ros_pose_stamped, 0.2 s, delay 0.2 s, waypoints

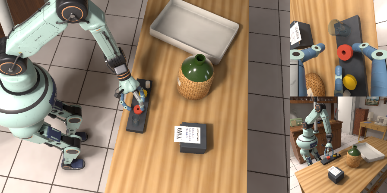R 459 -115 87, 32 -53 -79, -39 68 -62, 68, tips 0 -42 147, 36 21 146, -36 21 146. Base. Camera 429 -792 1381, 5 49 -87, 100 -9 0
pose: {position: {x: 0.4585, y: -0.1151, z: 0.0869}, orientation: {x: -0.245, y: 0.913, z: -0.313, w: 0.089}}
gripper: {position: 0.0680}
thumb: {thumb_x: 0.0000, thumb_y: -0.0422, thumb_z: 0.1465}
index: {index_x: 0.0363, index_y: 0.0210, index_z: 0.1463}
middle: {middle_x: -0.0363, middle_y: 0.0210, middle_z: 0.1463}
base: {forward: 0.0000, left: 0.0000, turn_left: 0.000}

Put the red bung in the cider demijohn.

pose: {position: {x: 0.4639, y: -0.1215, z: 0.0767}, orientation: {x: -0.246, y: 0.914, z: -0.312, w: 0.086}}
gripper: {position: 0.0627}
thumb: {thumb_x: 0.0000, thumb_y: -0.0372, thumb_z: 0.1465}
index: {index_x: 0.0323, index_y: 0.0190, index_z: 0.1463}
middle: {middle_x: -0.0323, middle_y: 0.0190, middle_z: 0.1463}
base: {forward: 0.0006, left: 0.0000, turn_left: 0.000}
